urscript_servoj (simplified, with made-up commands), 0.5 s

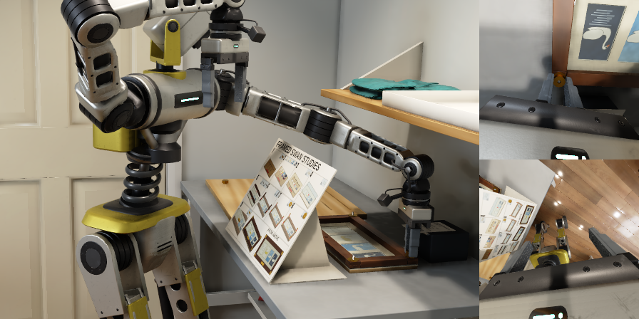R joints 147 43 -106 114 -44 97 -113, 303 -157 435, 0 0 -100, 0 -100 0, 110. L joints 72 25 -83 41 -100 77 -130, 590 274 45, 0 0 -100, -56 83 0, 21. Torso joints 451. Base. Camera 1039 -1373 600, -49 85 -20, 86 50 3
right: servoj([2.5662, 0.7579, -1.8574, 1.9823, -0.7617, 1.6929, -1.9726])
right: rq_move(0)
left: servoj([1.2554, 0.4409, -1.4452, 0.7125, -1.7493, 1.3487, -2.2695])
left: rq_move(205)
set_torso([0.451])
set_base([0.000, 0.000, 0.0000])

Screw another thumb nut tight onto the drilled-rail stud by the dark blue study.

left: servoj([1.2666, 0.4512, -1.4396, 0.7313, -1.7389, 1.3704, -2.2659])
left: rq_move(180)
